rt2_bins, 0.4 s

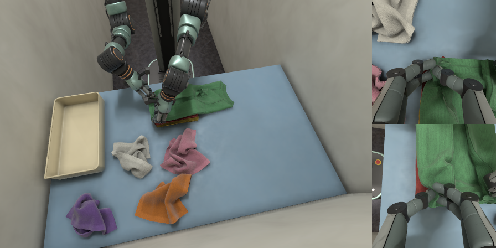R 557 -75 66, 10 46 -88, 97 17 20, 0, tips 0 -6 144, 12 6 146, -12 9 145. L 679 -54 66, 14 -42 -90, -98 -17 -8, 0, tips 0 6 142, 12 -5 144, -12 -8 145. Base. Camera 1022 49 760, -40 3 -92, 8 100 0

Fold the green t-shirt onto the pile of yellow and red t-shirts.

0 128 128 128 128 128 128 190 128 111 132 128 143 131 128 140 131 128 128 128 128 128 128 190 128 143 132 128 116 130 128 116 131 128 128 128
